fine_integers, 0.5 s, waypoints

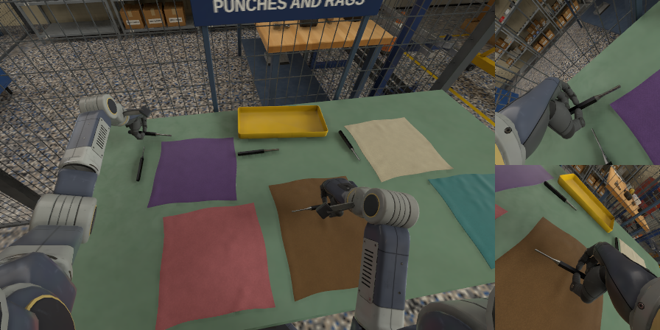R 401 -225 884, 0 0 -100, 99 13 0, 1, tips 18 35 107, 19 57 108, 6 44 64, -10 42 57, -22 42 52. L 699 383 878, 0 0 -100, -100 -6 0, 2, tips 17 -34 107, 18 -57 108, 6 -44 64, -10 -42 57, -22 -41 52. Base. Head 0 52. Camera 108 1 1454, 61 0 -79, 0 -100 0
40096,-22510,88404,20696,23627,5,80,1773,3463,10662,1864,5663,10832,636,4423,6420,-1034,4221,5705,-2193,4153,5232,69887,38305,87830,-22835,21561,-59,215,1731,-3362,10662,1848,-5715,10849,623,-4439,6445,-1001,-4242,5734,-2166,-4091,5200,0,0,0,-11,9093

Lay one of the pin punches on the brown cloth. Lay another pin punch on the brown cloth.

40076,-22475,87204,20685,23656,-12,0,1767,3836,10492,1892,5170,10539,636,4379,6444,-1043,4241,5669,-2138,4068,5242,69933,38304,87809,-22872,21588,24,10,1683,-3669,10492,1909,-5324,10626,623,-4451,6451,-970,-4275,5702,-2106,-4011,5261,-17,19,-2,-11,9098
